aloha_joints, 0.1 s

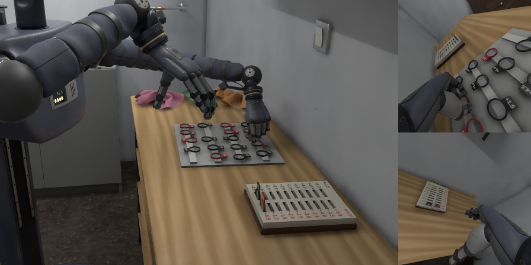R joints 106 40 -77 116 -104 97 -107, 495 -120 314, 0 0 -100, 100 0 0, 96, tips 15 -12 123, 21 106 124, 4 106 125, -13 107 122, -28 104 102. L joints 55 61 -57 69 109 -69 -71, 567 400 31, 4 -1 -100, -40 92 -2, 11, tips 15 -28 124, 15 -65 126, 6 -43 74, -10 -40 66, -21 -39 60. Torso joints 640. Base. Camera 772 -940 627, -26 88 -39, 96 29 3
[0.968, 1.063, -0.993, 1.207, 1.909, -1.198, -1.237, 0.12, 0.015, -0.028, 0.124, 0.015, -0.065, 0.126, 0.006, -0.043, 0.074, -0.010, -0.040, 0.066, -0.021, -0.039, 0.060, 1.858, 0.705, -1.337, 2.025, -1.817, 1.685, -1.868, 1.00, 0.015, -0.012, 0.123, 0.021, 0.106, 0.124, 0.004, 0.106, 0.125, -0.013, 0.107, 0.122, -0.028, 0.104, 0.102, 0.640, 0.000, 0.000, 0.000]

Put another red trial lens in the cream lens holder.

[1.032, 1.004, -0.989, 1.100, 1.906, -1.312, -1.332, 0.18, 0.015, -0.025, 0.124, 0.015, -0.069, 0.126, 0.006, -0.043, 0.074, -0.010, -0.040, 0.066, -0.021, -0.039, 0.060, 1.857, 0.705, -1.338, 2.022, -1.818, 1.683, -1.870, 1.00, 0.015, -0.012, 0.123, 0.021, 0.106, 0.124, 0.004, 0.106, 0.125, -0.013, 0.107, 0.122, -0.028, 0.104, 0.102, 0.640, 0.000, 0.000, 0.000]
